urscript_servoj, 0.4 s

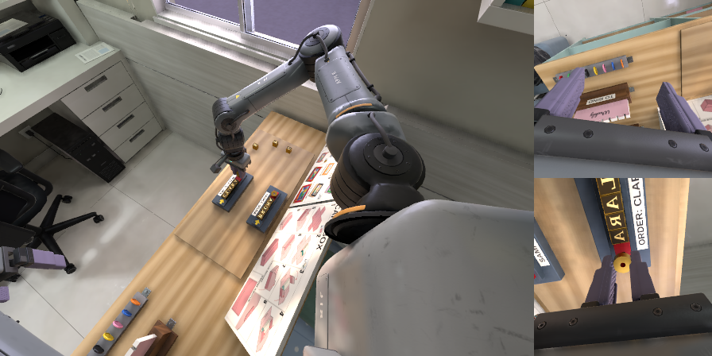R joints 88 82 -117 107 -62 -9 -135, 342 -479 81, 0 0 -100, 93 -38 0, 21. L joints 63 -23 -8 51 1 -115 156, 640 -34 330, 0 -6 -100, -74 -67 4, 94. Torso joints 659. Base. Head -81 60. Camera 170 -66 795, 7 -49 -87, -99 -15 0
servoj([1.5313, 1.4327, -2.0462, 1.8740, -1.0792, -0.1536, -2.3500]) # right
rq_move(197) # right
servoj([1.0948, -0.4013, -0.1445, 0.8949, 0.0121, -2.0076, 2.7229]) # left
rq_move(0) # left
set_torso([0.659])
set_base([0.000, 0.000, 0.0000])
set_head([-1.4221, 1.0502])

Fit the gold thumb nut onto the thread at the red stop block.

servoj([1.5125, 1.4190, -2.0530, 1.8582, -1.0526, -0.1560, -2.3539]) # right
rq_move(255) # right
